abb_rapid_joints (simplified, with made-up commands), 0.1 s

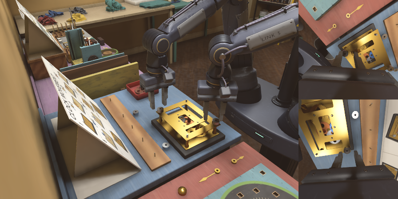R joints -46 41 -49 84 10 68 94, 506 -135 96, 0 0 -100, 100 -6 0, 36. L joints -39 28 -6 100 -15 64 -86, 396 23 96, 0 0 -100, 80 -60 0, 36. Torso joints 453. Base. Camera 836 442 553, -38 -74 -55, -87 48 -5
T_ROB_R: MoveAbsJ [-45.9,41.3,-48.7,84.2,10.4,67.8,94.4], v10, fine, tool0;
T_ROB_R: g_MoveTo 35.8;
T_ROB_L: MoveAbsJ [-38.7,28.5,-6.2,100.1,-15.1,63.6,-85.7], v10, fine, tool0;
T_ROB_L: g_MoveTo 35.8;
Set_torso [453.4];
Set_base [0.0,0.0,0.0];

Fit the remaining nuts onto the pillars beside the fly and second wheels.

T_ROB_R: MoveAbsJ [-38.7,39.5,-43.3,81.8,6.2,68.2,73.4], v300, fine, tool0;
T_ROB_L: MoveAbsJ [-40.3,35.1,-11.8,90.4,-11.4,65.6,-63.1], v400, fine, tool0;
